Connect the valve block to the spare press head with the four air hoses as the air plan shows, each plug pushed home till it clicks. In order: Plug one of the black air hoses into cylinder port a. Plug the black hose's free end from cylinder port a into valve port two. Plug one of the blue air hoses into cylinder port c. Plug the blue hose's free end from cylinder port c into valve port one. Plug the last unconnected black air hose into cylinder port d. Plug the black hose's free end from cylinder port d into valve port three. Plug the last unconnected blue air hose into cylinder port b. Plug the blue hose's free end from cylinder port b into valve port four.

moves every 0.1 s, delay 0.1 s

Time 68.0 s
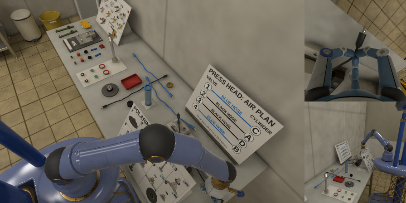C554 R568730296505599491421498438005t500489632i509505633m491506631e505613303

Ri490494493m508495495
hold
Ri491494493m507496495
Rt500506497
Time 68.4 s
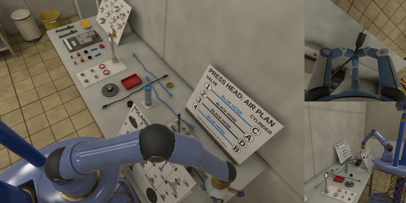C554 R568730296505599491421498438005t500489632i509505633m491506632e505613303

R500499500t500505497i491495494
R502485502m506496496
R505465505i492495494
R506451508e486478500
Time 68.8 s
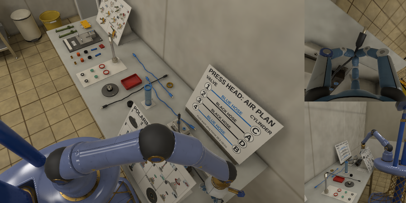C554 R568728297505599491421498438006t500489632i509505633m491506632e505612303

R506449508
R506449508
R504450510
R503451511500497501500
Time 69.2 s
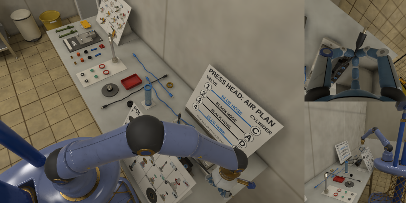C554 R571707300506599491421499438006t500489632i509505633m491506632e498602304

R502452511500492501500
R501456510499484502500
R501459509498475503500i492495495
R501461509498468503500
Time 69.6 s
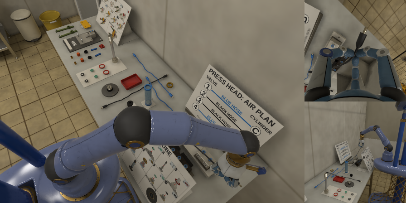C554 R572687305506599491430498429005t500489632i509505633m491506632e492596305

R501461509499464504500e494494492
R501462508498463504500
R501462508498463504500
R500463509498463504500m505497496
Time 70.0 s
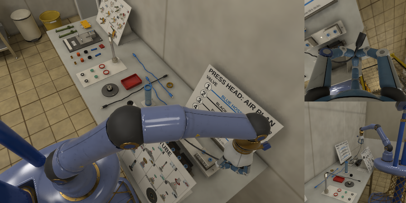C554 R572670309506599491474493404005t500489632i508505633m491506632e489593303

R500463509498463504500i493495495
R501462508499463503500t500504498
R501462508499463504500
R501463508498463503500
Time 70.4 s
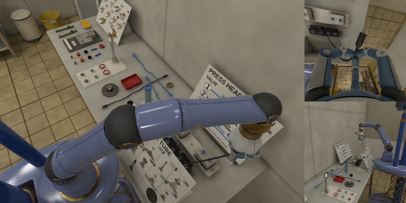C554 R572654313506599491529490405005t500489632i508505633m491506632e489592303

R501464509498463501500
R494466512497463501500i494496495
R486469516497463502500
R481472519497463503500
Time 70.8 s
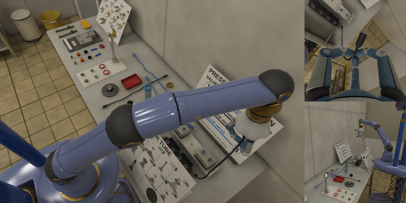C554 R572638317508599491574488434005t500489633i508505633m491506632e489592304

R479473520497463504500
R479479519497463505500
R480485518497463506500e496497501
R480503515498468506500e490493496
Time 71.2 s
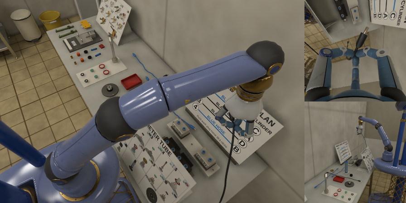C554 R563627325508599491598491484005t500489633i508505633m491507632e484588306

R480523512498476504500e481486492
R479537510499486502500t500505497
R478542511
R481541518497499499500
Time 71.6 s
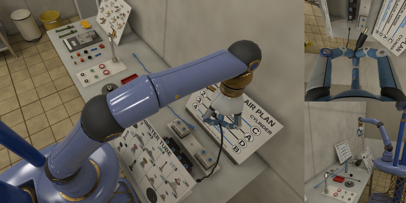C554 R554635330506599490598496520005t500489632i508505633m491507632e477583304

R486539527493501497500
R490538534487501495500i494495495
R492537536483500494500
R492537538481500493500
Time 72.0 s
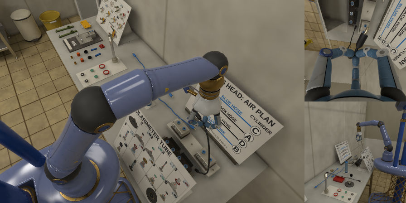C554 R548652340509597480598495521005t500489632i508505633m491506632e474581309

R492538537480500492500
R492538537480500492500
R491538537480500492500
R491539536480500492500
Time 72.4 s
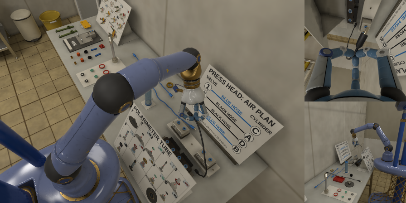C554 R544668355519586453597491523005t500489632i508505632m491506632e481589326

R492540535480500492500e513547554
R493541533480500492500e510554554
R493543532480500492500e504562555
R494541527482500493500e498562547
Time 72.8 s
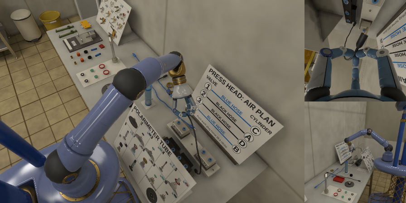C554 R541684369528566431596487526005t500489632i507506632m491506632e486609348

R495538519485500494500
R498532509491500496500
R499526503
R500516500
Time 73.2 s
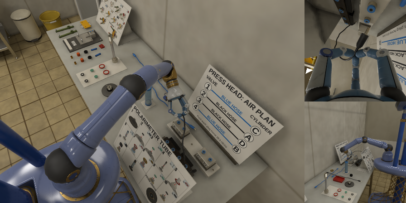C554 R539700377533547418594485529005t500489632i507506632m491506632e485633365

hold
hold
hold
hold
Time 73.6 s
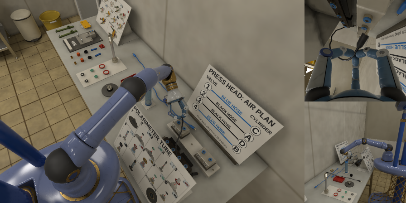C554 R539704377533547418594484529005t500489632i507506632m491506632e485636365

hold
hold
hold
hold
